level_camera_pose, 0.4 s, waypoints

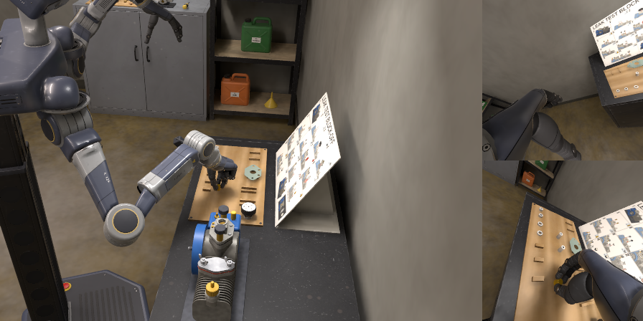R -37 850 1161, 0 100 0, 56 0 83, 6, tips 16 35 125, 23 57 125, 6 56 126, -10 40 58, -21 40 53. L -258 528 1594, 0 100 0, -95 0 -32, 96, tips 15 12 123, 21 -106 124, 4 -106 125, -13 -107 122, -28 -104 102. Base. Camera 887, 2 55 84, 100 -4 0
R491713540500600500556500583006t500500500i500500500m500500500r500500500l500500500 L435632649500600500405500468096t500500500i500500500m500500500r500500500l500500500 B500500500

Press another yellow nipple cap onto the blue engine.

R491700522500600500556500583000t499508497i499496499m500495497r499501499l500502499 L435632648500600500405500468096
